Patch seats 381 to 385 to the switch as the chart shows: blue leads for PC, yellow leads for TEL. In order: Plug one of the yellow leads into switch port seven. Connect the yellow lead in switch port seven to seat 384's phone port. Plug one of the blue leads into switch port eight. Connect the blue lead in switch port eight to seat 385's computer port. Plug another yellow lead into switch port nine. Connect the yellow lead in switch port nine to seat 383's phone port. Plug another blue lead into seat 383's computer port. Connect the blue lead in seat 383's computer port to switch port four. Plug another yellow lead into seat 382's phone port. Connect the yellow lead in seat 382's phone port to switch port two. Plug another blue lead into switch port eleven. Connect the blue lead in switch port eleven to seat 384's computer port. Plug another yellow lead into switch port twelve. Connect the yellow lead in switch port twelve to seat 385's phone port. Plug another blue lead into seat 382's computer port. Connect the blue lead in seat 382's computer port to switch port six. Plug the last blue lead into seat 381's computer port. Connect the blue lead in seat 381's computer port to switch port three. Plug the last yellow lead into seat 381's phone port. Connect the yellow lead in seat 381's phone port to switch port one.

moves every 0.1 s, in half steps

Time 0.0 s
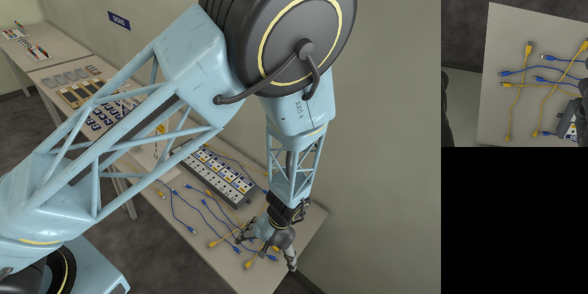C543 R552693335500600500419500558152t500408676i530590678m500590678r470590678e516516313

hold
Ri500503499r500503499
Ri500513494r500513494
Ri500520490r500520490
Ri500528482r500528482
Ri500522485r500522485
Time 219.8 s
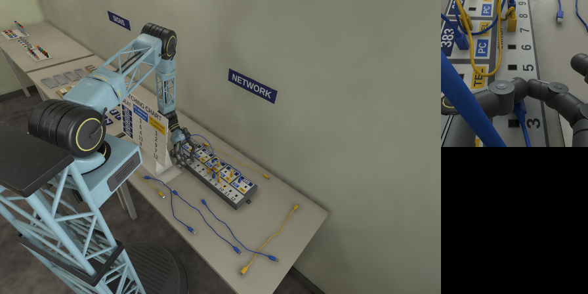C543 R479742483556557440427499432000t500504665i530573678m500522668r470573678e447591494

hold
R499498502
R499496502
hold
hold
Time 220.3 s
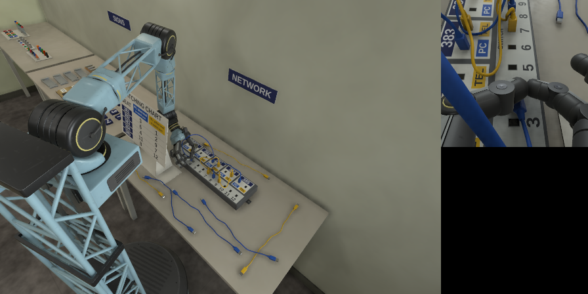C543 R479742483556557440427499432000t500504665i530573678m500522668r470573678e447591494

hold
Rt500478510m500493502
Rt500478509
Rt500479508m500494502
Rt500481505m500500503
Rm500502503
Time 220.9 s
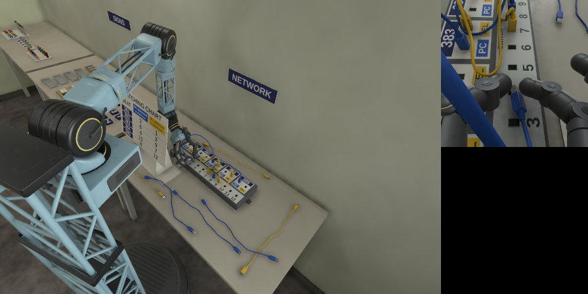C543 R479742483556557440427499432010t500482674i530573678m500516671r470573678e447591494

Rm500503503
Rm500504503
Rm500504503
Rm500504503
Rt500499500m500504503
hold
Rm500502502
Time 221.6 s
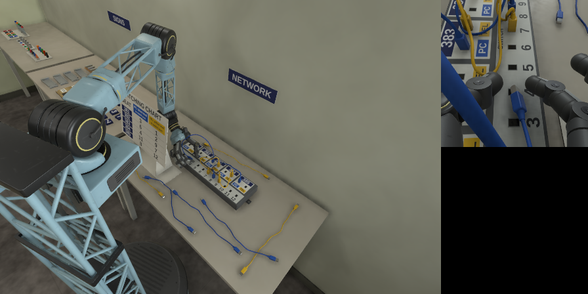C543 R479742483556557440427499432027t500474676i530573678m500524677r470573678e447591494

R500498500
R500496500
R500492500
R501492498
R501492498
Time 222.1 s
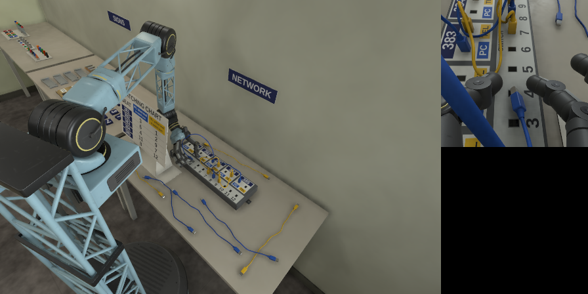C543 R479740483556557440427499432028t500473676i530573678m500525678r470573678e447590494

hold
hold
hold
R499494502502502501500
R500486504503502502500
R504476509506502506500
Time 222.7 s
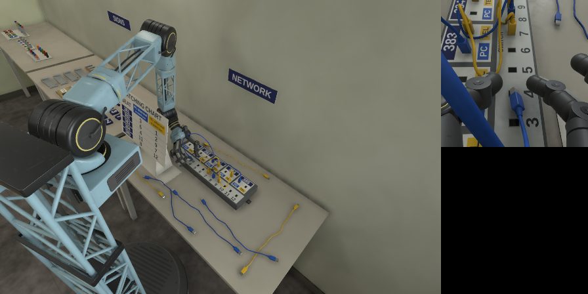C543 R479739484555558440426500432028t500473676i530573678m500525678r470573678e448587493

R507470511509502508500
R512464516511504509500
R511464520510504511500e537450473
R509470519510506511500
R510480515508506507500
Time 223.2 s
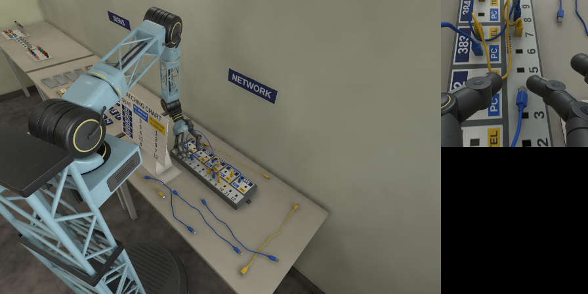C543 R481731488548567444424499435028t500473676i530573678m500525678r470573678e455575488

R507490508505504503500
R503496502
hold
hold
hold
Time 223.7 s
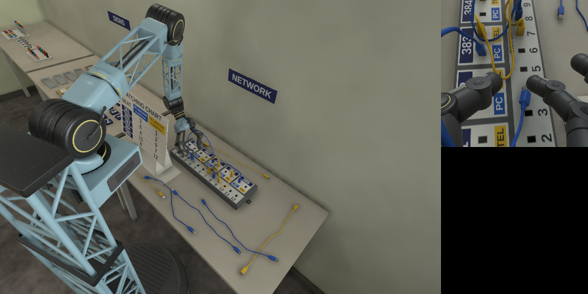C543 R482729489546569444423500436028t500473676i530573678m500525678r470573678e457573486

Rt500481494i500552479m500518494r500552479
Rt500483492m500517492
hold
Rt500495493m500504493
Rt500501493m500498493
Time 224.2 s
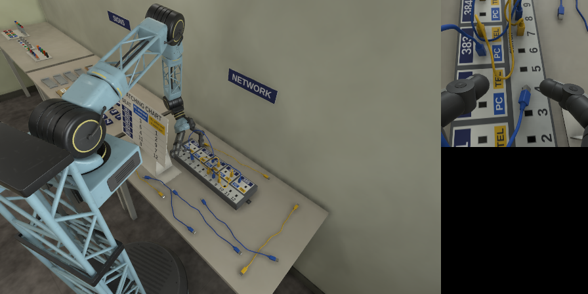C543 R482729489546569444423500436059t500458669i530624658m500540670r470624658e457573486

Rt500502494m500496493
R499500502t500502496m500496493
Rt500501496m500496495
Rt500501497m500496497
Rt500502496m500496499
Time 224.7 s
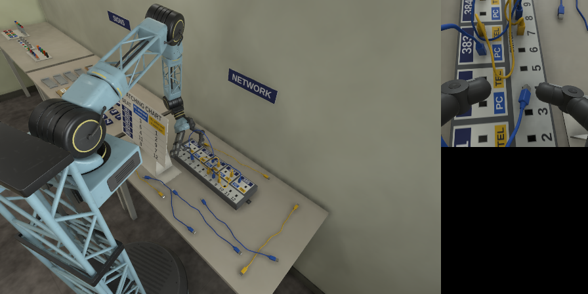C543 R482729489546569444423500436048t500462660i530624657m500533660r470624657e457573486

Rt500503498m500495500
Rt500503499m500495500
R501500498t500504500m500495500
Rm500495500
Rm500495500
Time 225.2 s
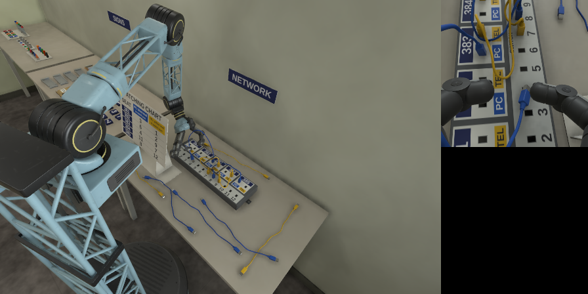C543 R482730489546569444423500436037t500466657i530624657m500526660r470624657e457573486

Rt500505500m500495500
Rt500505501m500495500
Rt500505500m500495500
Rt500505500m500495500
Rt500504500m500495500
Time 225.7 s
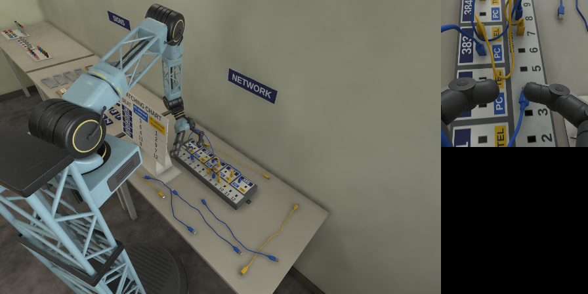C543 R482730489546569444423500436024t500472658i530624657m500519660r470624657e457573486

Rt500504500m500495500
Rt500505500m500495500
Rt500505500m500495500
Rt500505500m500495500
Rt500505500m500495500
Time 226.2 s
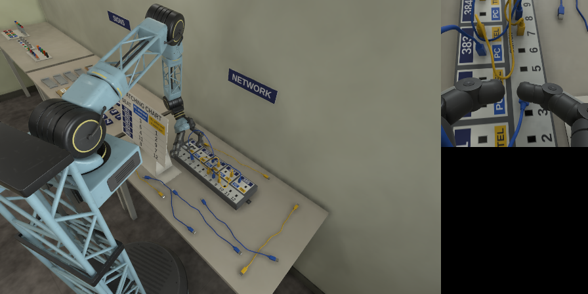C543 R482730489546569444423500436011t500478659i530624657m500512660r470624657e457573486

R503488506508500507500t500505499m500495500
R506472517515502514500t500505499m500495500
R512454528526506522500t500505499m500495500
R511446537533508526500t500505500m500495500
R513438542537510528500t500505500
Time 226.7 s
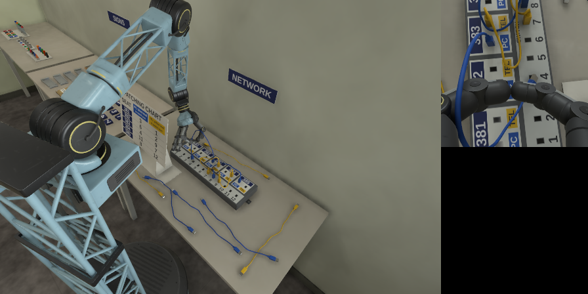C543 R484722495534583456421500439000t500484658i530625657m500505661r470624657e465559476

R510436545537512528500t500505500
R511436545534512525500t500506499
R508440546533512524500t500506499
R500446551530512520500t500506498
R496450555528512519500t500506498
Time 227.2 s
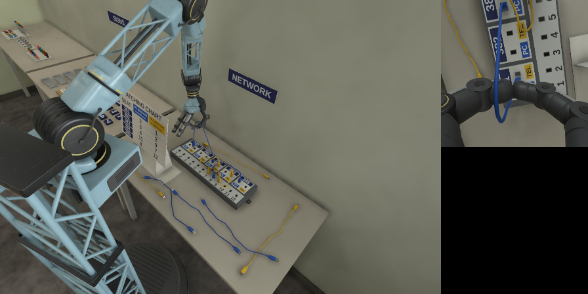C543 R485707507512597481415500447000t500488660i530625657m500507662r470624657e479543456

R484462560528512516500t500507498
R475476562524510514500
R470490555517508510500t500502498m500495497
R473498542512506507500t500503497i500498501m500492495r500498501
R483500525t500505495i500495505m500489493r500494505
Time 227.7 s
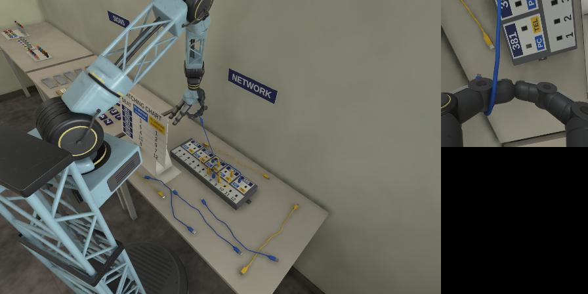C543 R479701522501600498411500455000t500489660i530624658m500508662r470624658e483541451

Rt500507495i500493506m500488493r500493506
Ri500492506r500492506
Ri500492506r500492506
R498500499i500492506r500492506
Ri500492505r500492505
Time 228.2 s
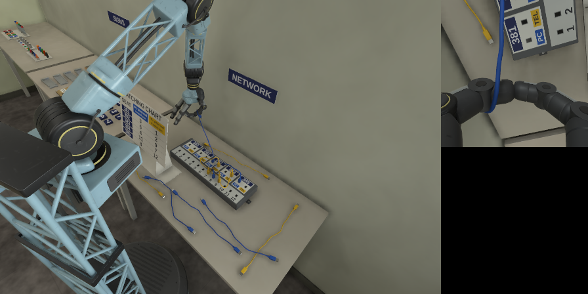C543 R478701523500600499411500455000t500489659i530613666m500507662r470613666e483541451

Ri500492505r500492505
Ri500492505r500492505
Ri500492505r500492505
Ri500492505r500492505
Ri500494503r500494503
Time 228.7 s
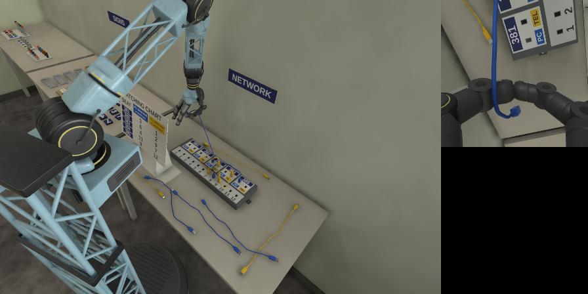C543 R478701523500600499411500455000t500489659i530601674m500507662r470601674e483541451

Ri500497501r500497501
hold
Ri500498501r500498500
Ri500497501r500497501
hold
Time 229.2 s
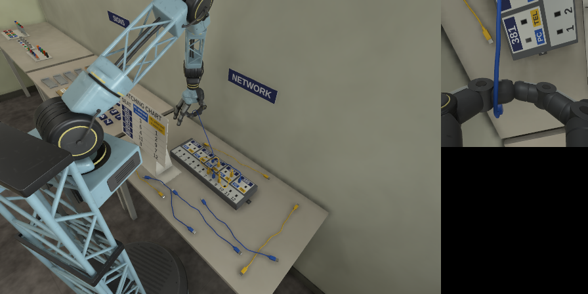C543 R478701523500600499411500455000t500489659i530597676m500507662r470596676e483541451

hold
hold
hold
hold
hold
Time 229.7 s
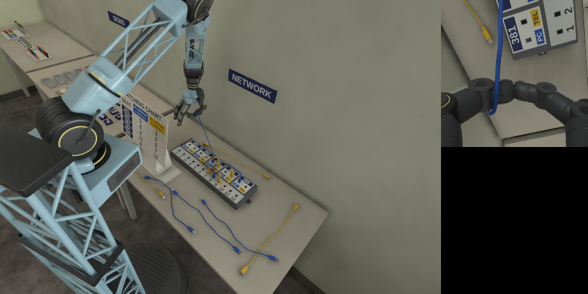C543 R478701523500600499411500455000t500489659i530595676m500507662r470595676e483541451

hold
hold
hold
hold
hold
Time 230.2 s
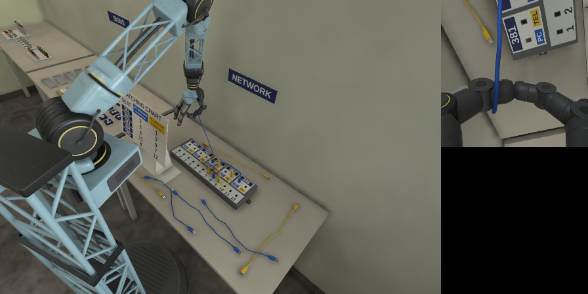C543 R478701523500600499411500455000t500489659i530595676m500507662r470595676e483541451

hold
hold
hold
hold
hold
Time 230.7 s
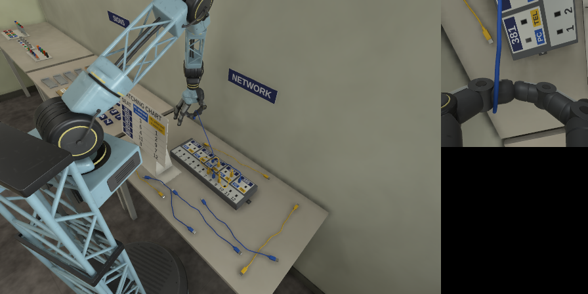C543 R478701523500600499411500455000t500489659i530595676m500507662r470595676e483541451

hold
hold
R490510508
R478520517502498501500
R465532528502496501500
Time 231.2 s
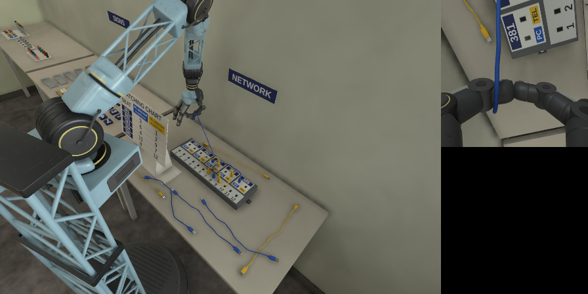C543 R476703525500600500411500455000t500489659i530595676m500507662r470595676e482543453

R458540533500496500500
R453548533500494500500
R456550532500494500500
R461554528500494500500
R461558523500494500500e485548542
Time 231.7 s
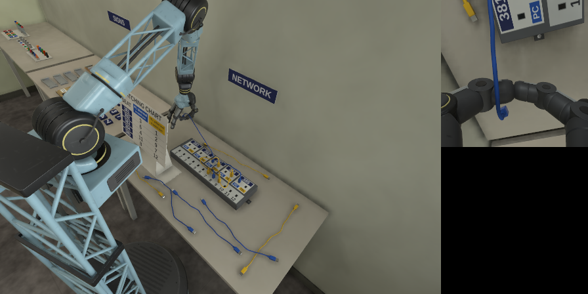C543 R465716533499600499413499451000t500489659i530595676m500507662r470595676e477554465

R466562519501494498500e487550539
R470566515503494499500e485550538
R481570509502494501500
R487570502500496500500
R496572495
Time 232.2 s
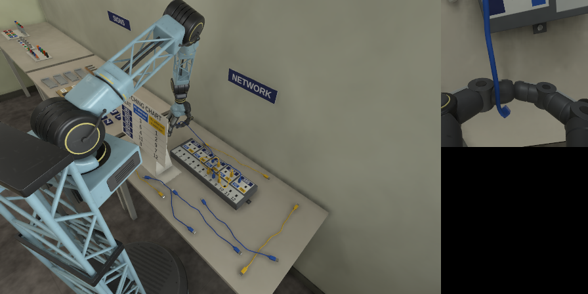C543 R459734536499600499416499446000t500489659i530595676m500507662r470595676e475568474

R501572491
R507572488
R511570485
R511566485
R512558488
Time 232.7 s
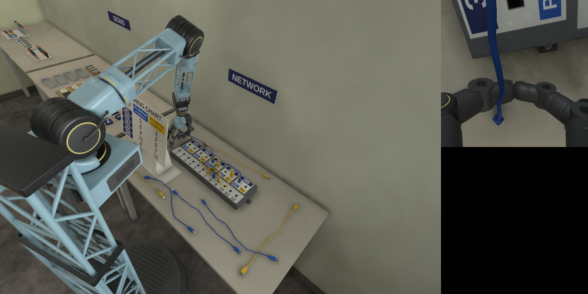C543 R460753533500600499416499446000t500489659i530595676m500507662r470595676e474582479

R508542491
R506526494
R505512496
hold
hold
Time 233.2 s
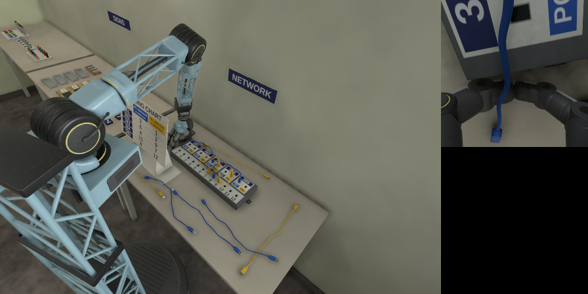C543 R461758532498600499416497447000t500489659i530597675m500507662r470597675e477588479

hold
hold
Rt500504497i500501500m500491495r500501500
Rt500495498i500506497m500503497r500506497
Rt500485499i500515491m500516498r500516491
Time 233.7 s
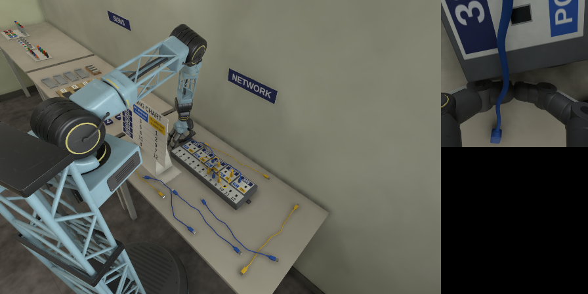C543 R462758532498600499416497447000t500487658i530601673m500508660r470600673e477588479

Rt500482501i500522486m500520499r500523485
R496504500i500517489r500521485
Rt500491501i500514490r500515489
Ri500508493r500507494
Rt500498499i500505496
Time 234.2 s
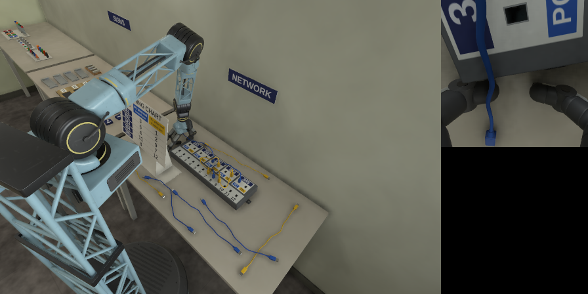C543 R461759532500600500416499446033t500471659i530624658m500527660r470625657e474587480

R503498499m500501500
Ri500503498
R503498502i500502498
R506500506i500501499
R508500507
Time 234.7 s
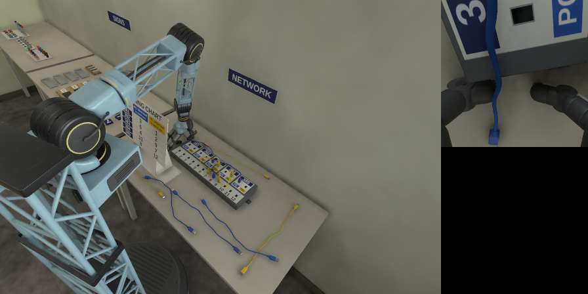C543 R462759533500600500416500446034t500470658i530625657m500528660r470625656e475587480

R509500505
R510500503
R509500505
R510500506
R510500506
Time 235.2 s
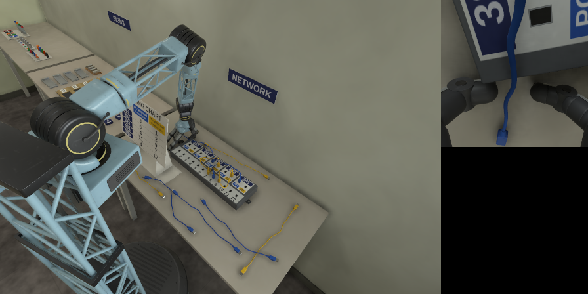C543 R465759534500600500416500446035t500470658i530625657m500528660r470625656e476588479

R507500504
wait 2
R500500500
hold
R500488500t500504500m500497500
R500464500t500502499i500499501m500497499r500499501
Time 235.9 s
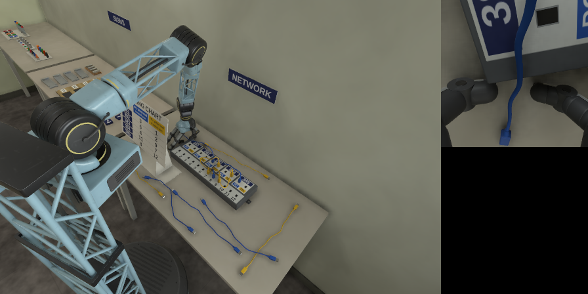C543 R465758535500600500416499446034t500470658i530625657m500527660r470625656e477588479

R494448518503496499500t500501500i500499500m500499500
R484448551507492500500m500499500
R472458576509490496500t500501500i500498501m500497499r500498502
R468464590510490494500t500501500i500501499m500499500r500501500
R465474572506502494500m500499500
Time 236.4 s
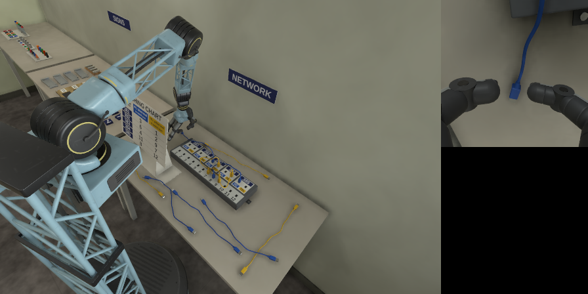C543 R461746549502600506420505441029t500472658i530623658m500524659r470624658e472582481

R475490532498522496500t500502499i500499501m500497499r500498501
R486510501493530500500t500501500i500501500m500499500r500499500
R495528488493522508500t500501500m500500501r500502498
R500530488497512510500r500503497
R500518496r500503497
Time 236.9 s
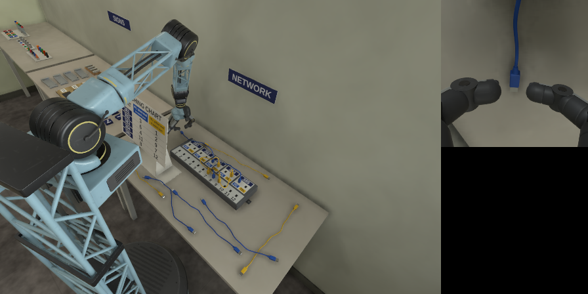C543 R457749551500600501410501456027t500473658i530625657m500523660r470621661e470586483

Rm500501500r500505496
Rr500505496
hold
R505500499r500503497
R503500499501500503500
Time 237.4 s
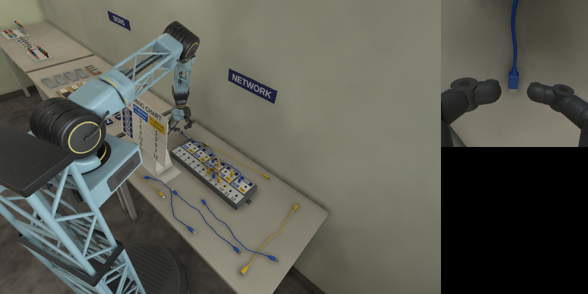C543 R457750551499600502410500456028t500473658i530625657m500524660r470624658e470587483

R501508503506500506500r500501499
R500518504515500511500
R497526505527500518500
R499528502533500524500
R499530502531500523500
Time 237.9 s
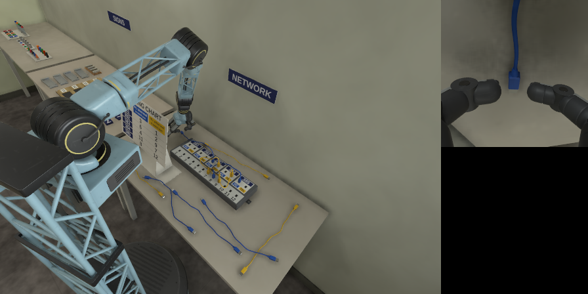C543 R456755553488598517410497456028t500473658i530625657m500524660r470625657e481592477

R499534502526502520500
R499530502516500512500
R500522500507500504500
R502510501
hold
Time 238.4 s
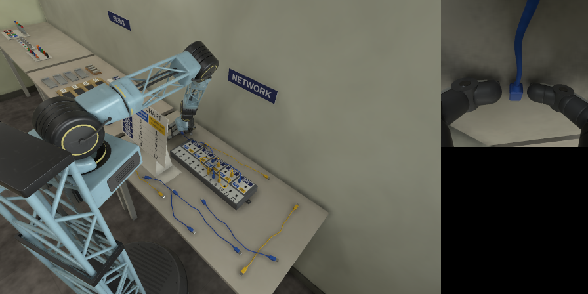C543 R456760554480594529411495456027t500474657i530625657m500524660r470625657e489600472

hold
R500502496t500502501m500496500
R500500496t500503501m500495500
R499500497t500504501m500495500
Rm500495500
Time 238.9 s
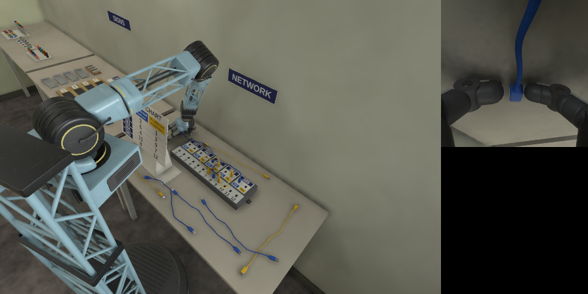C543 R456760553480594529411495456020t500477657i530625657m500520660r470625657e489599471

Rt500503501m500495500
R497500501t500503501m500495500
Rt500503500m500495500
Rt500504500m500495500
Rt500499500i500499501m500499499r500499501
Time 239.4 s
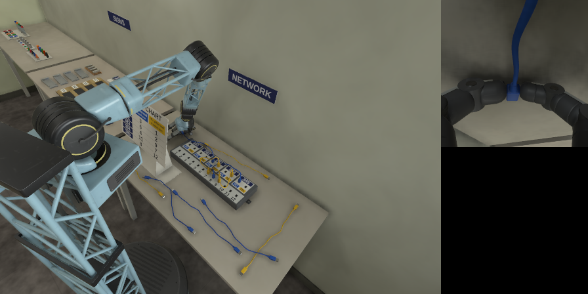C543 R456760553480594529411494456012t500480658i530625657m500515661r470625657e489599471

Ri500498501r500497502
R500498500t500500499i500498502m500497497r500497503
R500478500t500504498i500497503m500491495r500494505
R502452497498498499500t500506497i500492506m500489494r500492506
R514428476490494489500t500506497r500492506
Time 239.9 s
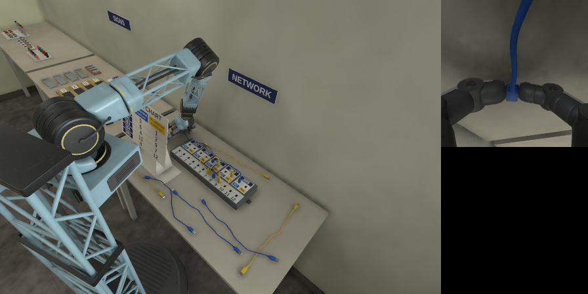C543 R456756553480594529411494455010t500480657i530621661m500513659r470618662e489595471

R524420454478490478500t500509496i500492506m500488494r500492506
R532422442472488472500i500492505r500492505
R536430435469490470500t500510495i500492505m500486492r500492505
R544444424467492469500t500511494i500492505m500483490r500492505
R546458418465494468500t500512494i500492505m500480489r500492505e439440518
